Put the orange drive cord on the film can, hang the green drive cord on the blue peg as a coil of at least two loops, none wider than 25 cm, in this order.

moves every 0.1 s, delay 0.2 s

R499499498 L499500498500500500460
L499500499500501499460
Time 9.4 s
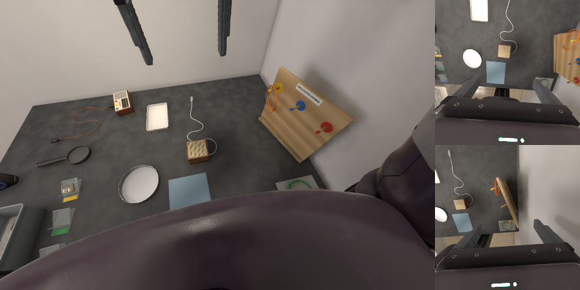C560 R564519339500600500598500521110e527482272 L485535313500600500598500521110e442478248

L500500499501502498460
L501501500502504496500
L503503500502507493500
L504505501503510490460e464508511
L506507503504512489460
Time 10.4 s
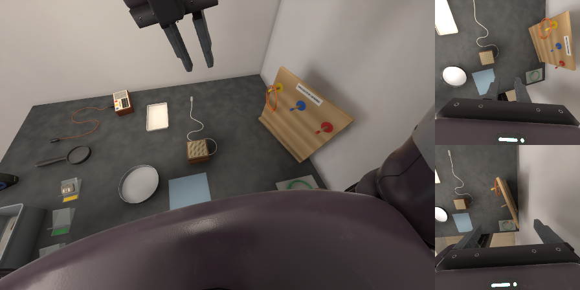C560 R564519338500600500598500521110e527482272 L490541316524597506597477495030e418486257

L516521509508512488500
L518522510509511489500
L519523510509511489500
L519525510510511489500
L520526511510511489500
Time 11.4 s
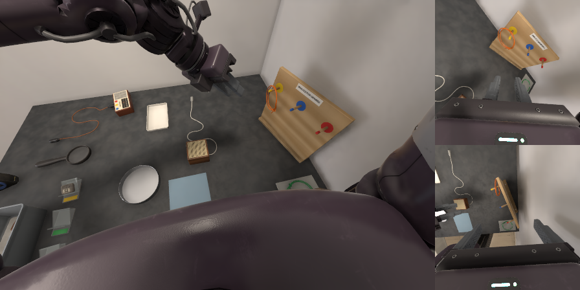C560 R564519338500600500598500521110e527482272 L510566328566574515567451444030e400513276

L521524511513508490500
L521523510513507490500
L521520510514507490500e506526514
L520519509515507490500e508525513
L519517508515506490500
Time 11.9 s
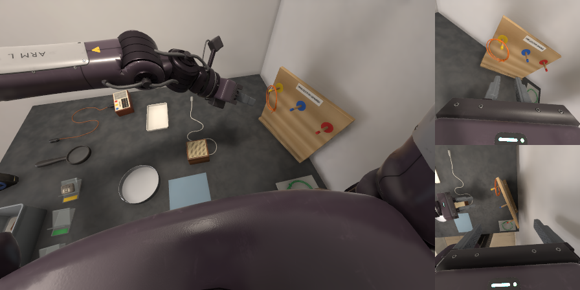C560 R564519338500600500598500521110e527482272 L523580335582554519546457422030e400528284

L518514508515505490500
L518511507515505490500
L516508505514504491500
L513505503512503492500
L509502502509502494500
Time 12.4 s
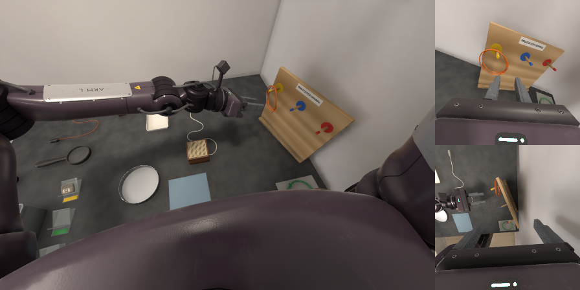C560 R564519338500600500598500521110e527482272 L534588340593531521530474408030e405542290

L506501500506502496500
L503500500503501498500
L501500499
hold
hold
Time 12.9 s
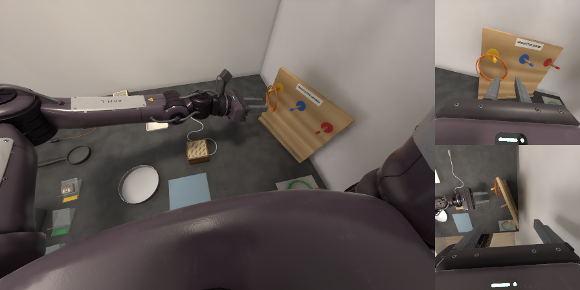C560 R564519338500600500598500521110e527482272 L538590341595521521525483405030e408550292

hold
hold
L499499498
hold
L499499498
L500499498
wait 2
L501499499
L503500500e505498503
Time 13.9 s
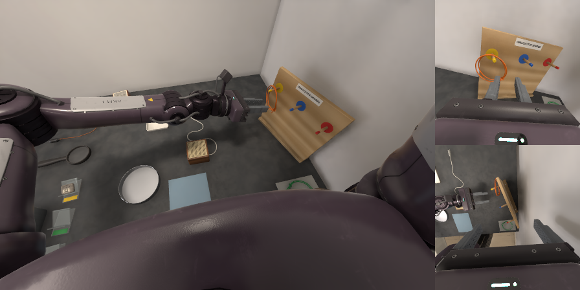C560 R564519338500600500598500521110e527482272 L538590341595521521525483405030e408550292

L508501501
L513502502
L516503503
L517504503
L517504503
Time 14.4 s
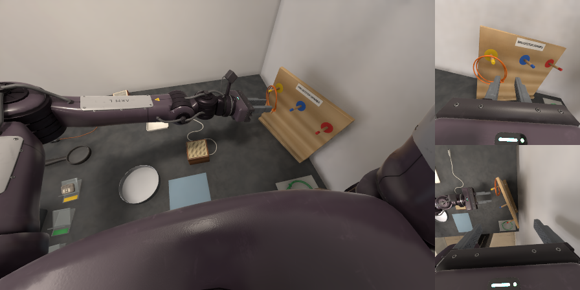C560 R564520338500600500598500521110e527482272 L542591342595521521525483405030e411550294

L515503503
L513502502
L511501501501500500470
L508500500e510501503
L504500500e506498502
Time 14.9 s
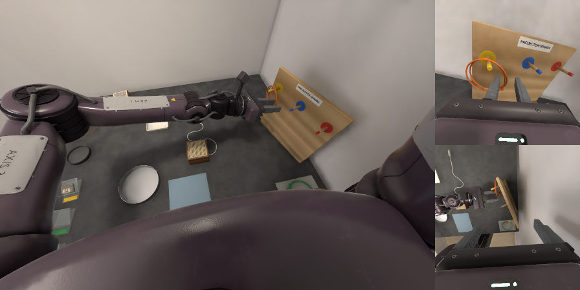C560 R564520338500600500598500521110e527482272 L551593344595521521525483405030e419553297

hold
L500499499
hold
hold
hold
hold
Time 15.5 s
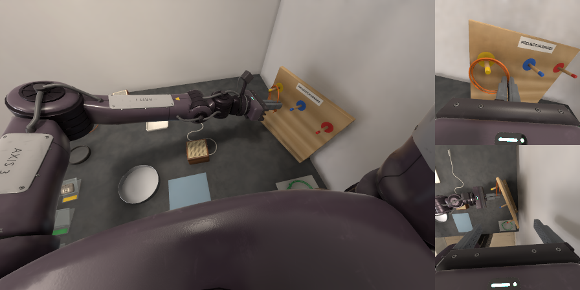C560 R564519338500600500598500521110e527482272 L553593344595521521525484405002e422552298

L499497498
L497495497
L494491496
L491488494
L486487490500500500500
L480489488499500500500
L475493486497500502500
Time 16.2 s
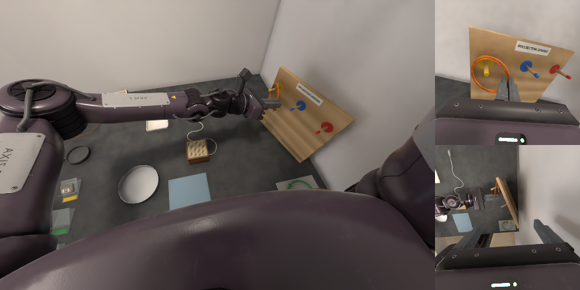C560 R564519338500600500598500521110e527482272 L551590343595521521525483405002e419551297

L473497484495500504500e479484490
L473501484492500507500e480480489
L472502484489501510500
L469502484487500512500
L465503483487500513500
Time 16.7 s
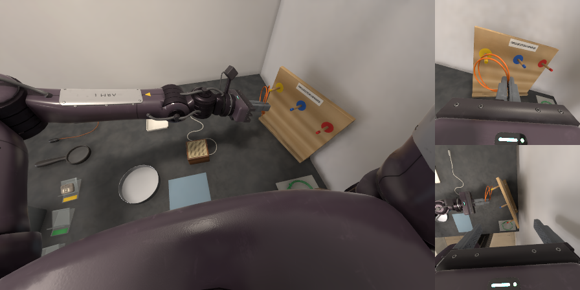C560 R564519338500600500598500521110e527482272 L538587336594528520527478406002e407543292

L460503481487499513500e480477481
L456503479486498513500e480476478
L453503478486498513500e479479475
L451504478487498513500e479482473
L449504477488497514500e480484472
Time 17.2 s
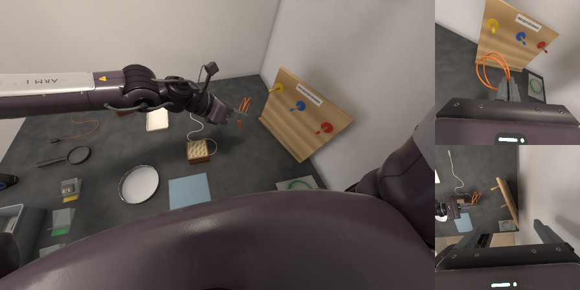C560 R564520338500600500598500521110e527482272 L518589327584553512536463414002e395531281

L448504477489497514500e482486472
L448504477489497513500e485488472
L448505478489496513500e486490472
L449505478490496514500e488492474
L449505478490496514500e490492475
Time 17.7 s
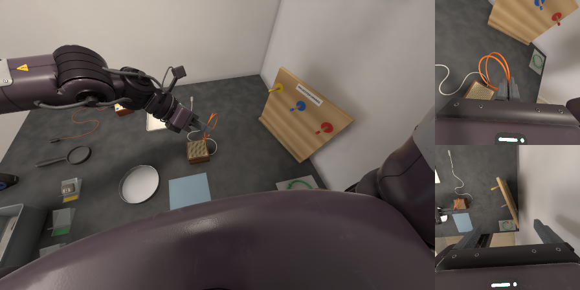C560 R564519338500600500598500521110e527482272 L490591315568573502550455426002e384523265

L448506478490495514500e492492476
L447506478490494515500e494493479
L448506478491494515500e497493482
L449507479491494516500
L451508480491494517500
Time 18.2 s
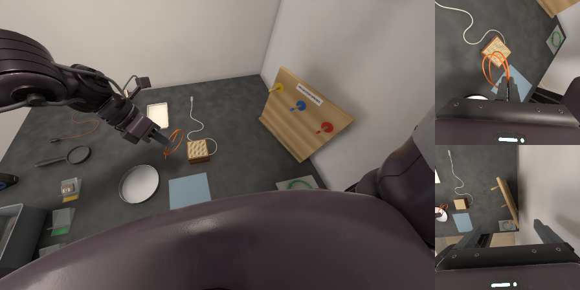C560 R564519338500600500598500521110e527482272 L461594303548587494568458440002e377520250

L454509481492493517500
L458510483493493517500e504491498
L462510484493493517500
L468511487494493517500
L474512490495493518500
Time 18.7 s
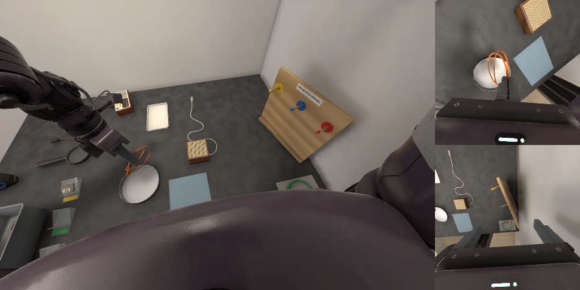C560 R564519339500600500598500521110e528482272 L436599293523596485585473455002e377517243

L480511492495494516500
L487509494496495513500
L493506496498496510500e512490515
L496504498499497506500e511489510
hold
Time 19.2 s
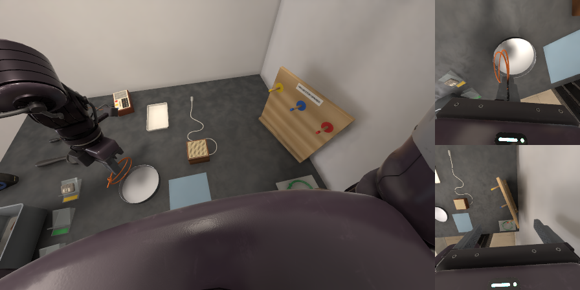C560 R564519339500600500598500521110e527482272 L423605288499597477594493466002e381514249

L500500499500500501500
hold
hold
hold
hold
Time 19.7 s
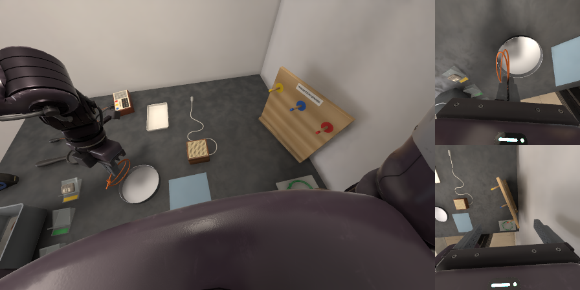C560 R564519338500600500598500521110e527482272 L421606288492597476595500469002e383511252

L502499499
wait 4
L502502499
L503506498
L506512497
L508516496
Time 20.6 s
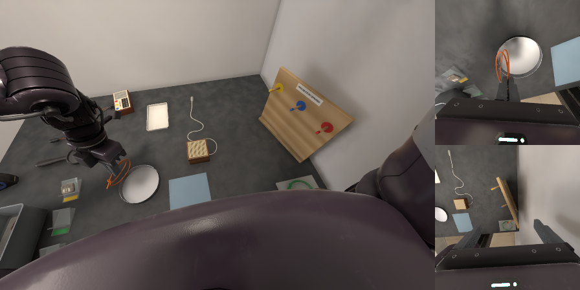C560 R564519338500600500598500521110e527482272 L422607288492597476595500470002e383511252

L512519496
L516519495
L519517493
L520516493
L518516494e509504518
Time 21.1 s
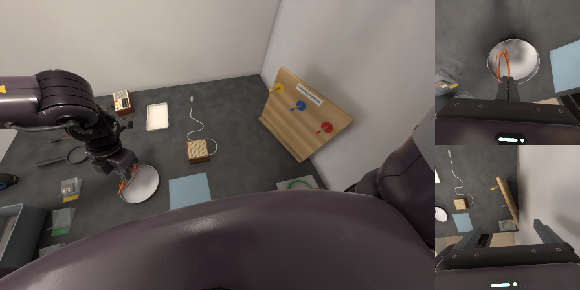C560 R564519338500600500598500521110e528482272 L427616286492597475595500469002e384514258

L516516494
L512516495
L509516496e502514513
L507514498e500516511
L505511498500500500514e498513508
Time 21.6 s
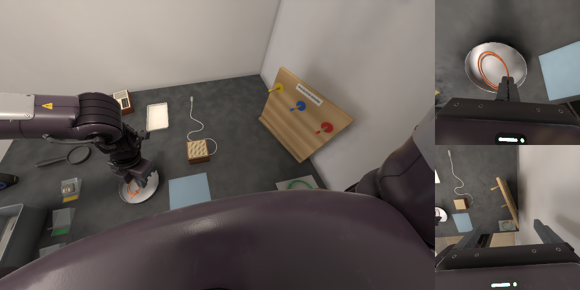C560 R564519338500600500598500521110e527482272 L435625283492597475595500469002e388517267

L503507498
L502504499
hold
L501500499
hold
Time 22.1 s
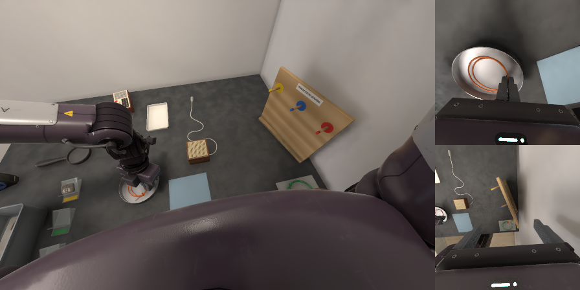C560 R564519338500600500598500521110e527482272 L438631282492597475595500469006e388523271

hold
hold
hold
hold
hold
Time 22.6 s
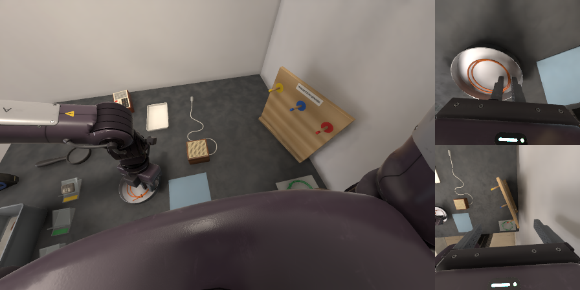C560 R564519338500600500598500521110e527482272 L438631282492597475595500469016e389523271

L500496500
L500493500
L501487501
L502480502
L502471502
L502464502
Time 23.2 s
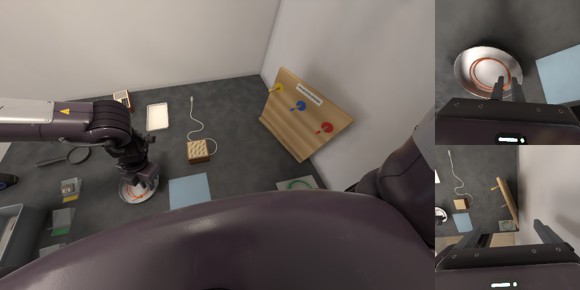C560 R564519338500600500598500521110e527482272 L438628283492597475595500469016e388522270

L502459505501501499500e501480484
L504457509501503499515e506474485
L508462518502505498500e512474492
L512471528503507497500e520474499
L515483538504508497500e525480510
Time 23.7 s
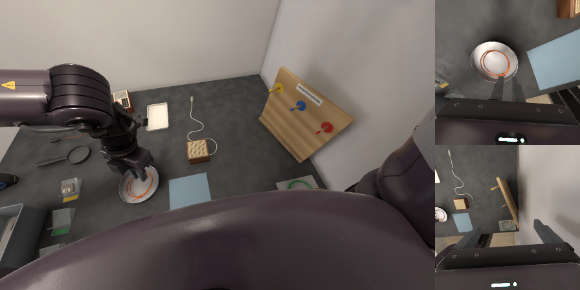C560 R564519338500600500598500521110e528482272 L439608286493597477595499467016e389512262

L518491546504508497500e527490520
L519497549504508498500e528497527
L519500549504507498500e529500528
L520501549504506498500e528506529
L520503549504506498500
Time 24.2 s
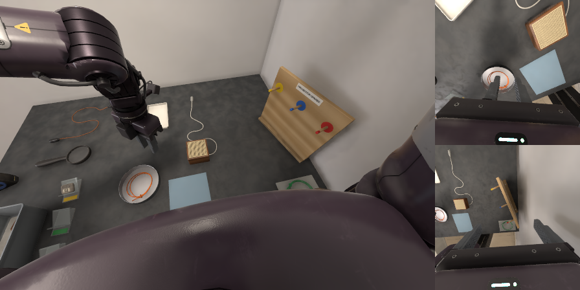C560 R564519339500600500598500521110e527482272 L447599308495599484589497454031e401503269

L519504548504506498500
L519505549504506498500
L519506549505507498500
L518506547505508498500
L516505541505509498500e532511516
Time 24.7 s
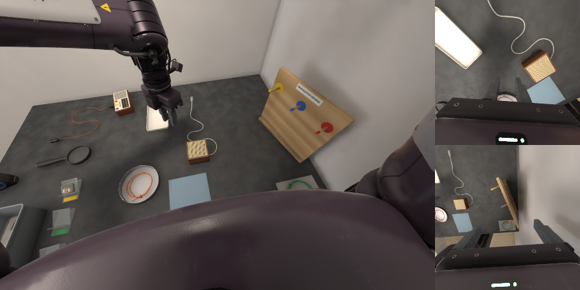C560 R564519338500600500598500521110e527482272 L458601335497600490583497444031e418507283

L513505533505508498500
L508503521505506499500
L503502511504504499500
L500500504
hold
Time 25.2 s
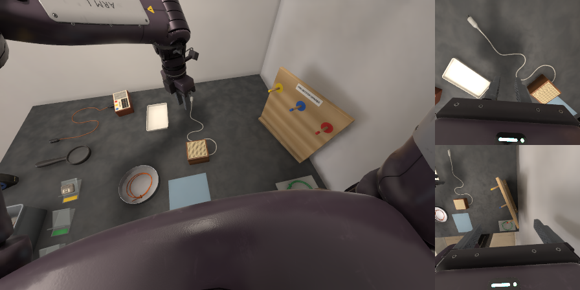C560 R564520338500600500598500521110e527482271 L466604355499600498574499432031e432512290

hold
hold
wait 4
L498500498
hold
L499499499
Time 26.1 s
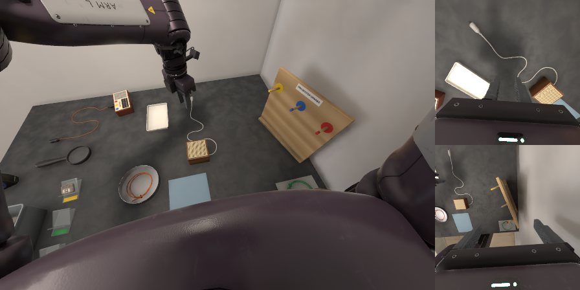C560 R564520338500600500598500521110e527482272 L467604357500600500573500431031e432513290

L500499499
B498502500
B493510500
B485521500
B477531499
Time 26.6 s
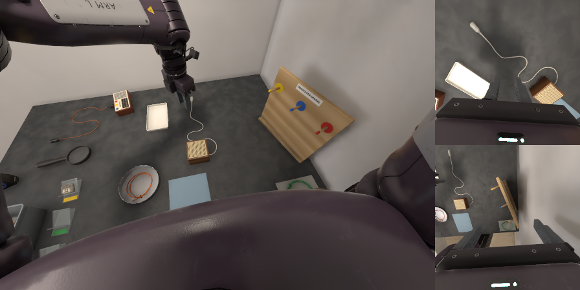C560 R564520338500600500598500521110e527482271 L466604357500600500573500431031e431513290

B470539499
B466545499
B464548499
B463549499
B465547499
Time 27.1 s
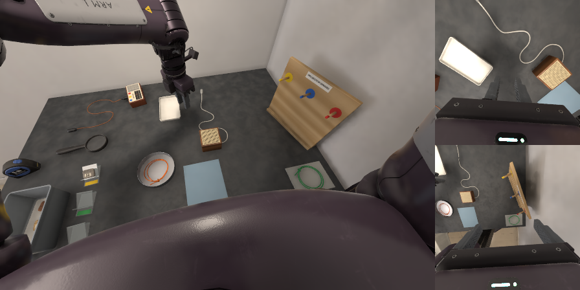C560 R563519337500600500598500521110e526482271 L466604356500600500573500431031e431512290

B468544499
B472538500
B478529500
B485519500
B493509499
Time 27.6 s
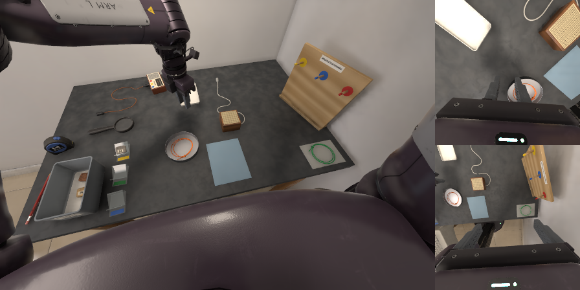C560 R564519338500600500598500521110e528482272 L466604357500600500573500431031e432513291

B499502496
B501499489
B501499481
B500500472
B500500463
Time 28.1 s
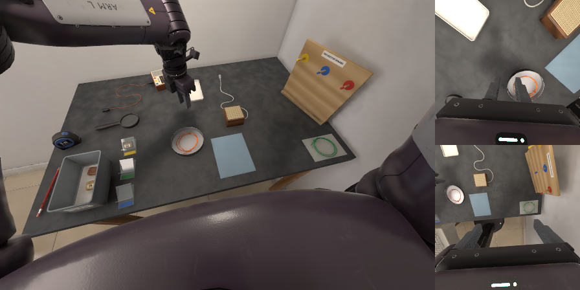C560 R564520339500600499598500521110e527482272 L466605357500600500572500431031e432513290

B499500455
B500500448
B500500442
B500500436
B500500430
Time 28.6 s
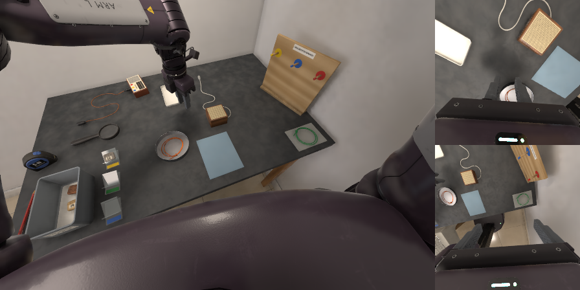C560 R564519338500600500598500521110e527482272 L466604357500600500573500431031e432513290

B500500426
B500500423
B500500420
B500500419
B500500419
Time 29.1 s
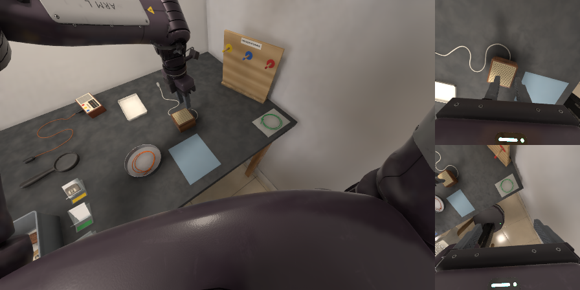C560 R564520338500600500598500521110e529482271 L466604357500600500573500431031e434513292

B500500420
B500500421
B500500424
B500500427
B500500432
